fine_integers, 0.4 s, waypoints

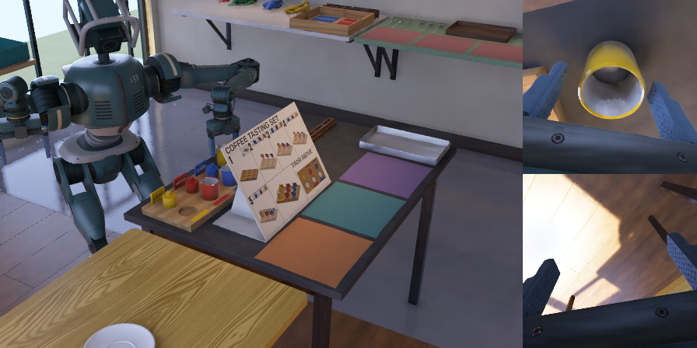R 284 -374 213, -1 -1 -100, 25 97 -1, 110. L 314 291 54, 0 1 -100, 6 100 1, 82. Base. Camera 1982 -775 1007, -71 52 -47, 59 80 0
28413,-37432,21336,-4024,-31095,111,11000,31427,29088,5431,-913,-31388,-97,8224,0,0,0

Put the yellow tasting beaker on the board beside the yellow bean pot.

28403,-37430,21337,-3937,-31101,140,11000,31423,29091,4663,-914,-31417,-168,8224,6,15,1
